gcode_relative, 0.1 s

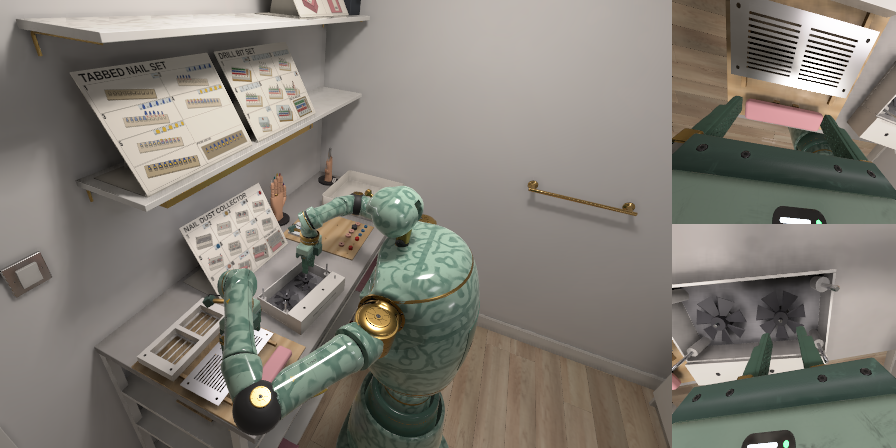R 456 -91 105, 1 0 -100, -1 -100 0, 35. L 434 324 154, 0 1 -100, -1 -100 -1, 110. Base. Camera -11 819 971, 32 -78 -55, -91 -42 7

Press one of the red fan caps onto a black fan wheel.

T1 G91 G1 X-10.3 Y-16.1 Z5.5 A0.0 B0.3 C0.0 S29.1
